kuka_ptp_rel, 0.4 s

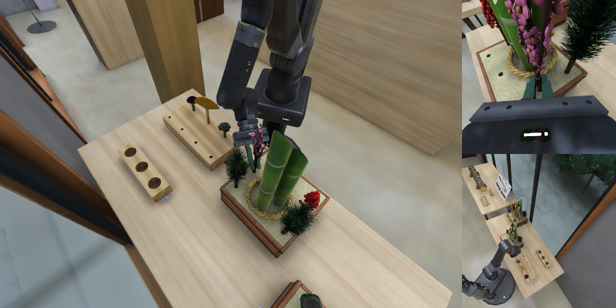R joints 21 40 111 103 41 36, 510 -4 152, 69 42 -59, 52 -85 0, 11. Torso joints 452. Camera 880 37 736, -55 -19 -82, -33 95 0

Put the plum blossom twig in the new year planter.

PTP_REL {A1 0.44, A2 2.16, A3 -0.02, A4 1.88, A5 0.72, A6 -3.05}
GRIP(0.1)
